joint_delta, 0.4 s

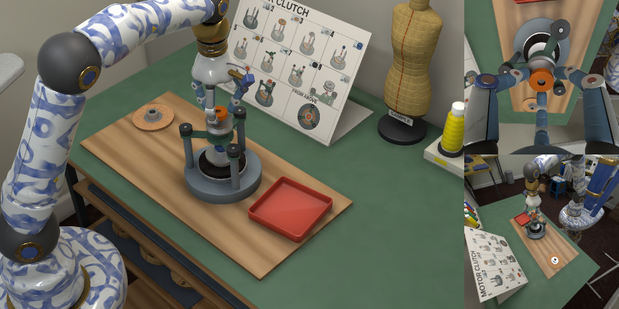R joints 27 20 33 87 -11 76 -146, 516 -12 1000, 0 0 -100, -89 45 0, 41, tips 0 -29 146, 25 14 147, -24 14 146. Torso joints 427. Base. Camera -227 -881 1872, 50 56 -66, 71 -70 -5

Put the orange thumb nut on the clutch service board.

R436489413499534497971506t500497501i504502501m497501501 B500500500
